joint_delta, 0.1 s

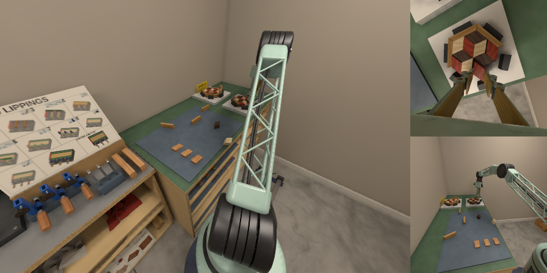R joints 71 57 47 5 80 -42, 391 -944 92, 6 11 -99, -50 -86 -12, 35. Torso joints 23. Base. Head -52 41. Camera 32 143 601, 47 -59 -66, -79 -62 0

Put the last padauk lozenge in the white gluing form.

R499499513501484501494 B500500500
